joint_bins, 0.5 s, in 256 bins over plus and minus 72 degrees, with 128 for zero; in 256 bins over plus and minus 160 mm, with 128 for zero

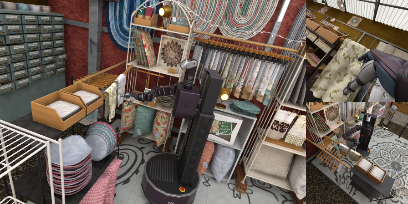R joints 51 44 -70 135 -19 -66 80, 507 -36 854, 75 27 -61, 60 12 79, 59, tips 13 -11 103, 13 86 105, 5 37 62, -8 33 56, -18 33 50. Torso joints 475. Camera 292 1326 1511, -1 -91 -42, -99 -6 16

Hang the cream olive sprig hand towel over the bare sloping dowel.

109 122 121 135 103 119 126 188 128 128 128 128 128 128 128 128 128 128 128 128 128 128 128 130
